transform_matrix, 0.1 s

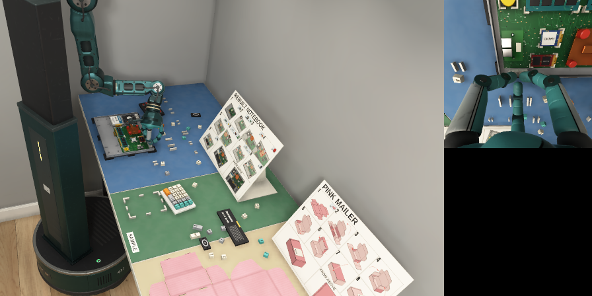R 229 -216 34, 0 0 -100, 85 53 0, 10, tips 0 -12 150, 10 6 150, -14 8 152. Base. Camera -791 -1236 1139, 67 42 -61, 61 -78 14
matrix: -0.527 0.850 -0.003 0.229 0.850 0.527 -0.001 -0.216 0.001 -0.003 -1.000 0.034; gripper: 0.010; thumb: 0.000 -0.012 0.150; index: 0.010 0.006 0.150; middle: -0.014 0.008 0.152
base: 0.000 0.000 0.000

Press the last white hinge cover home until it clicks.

matrix: -0.528 0.849 -0.003 0.229 0.849 0.528 0.002 -0.215 0.003 -0.001 -1.000 0.019; gripper: 0.020; thumb: 0.000 -0.020 0.153; index: 0.015 0.009 0.153; middle: -0.015 0.009 0.153
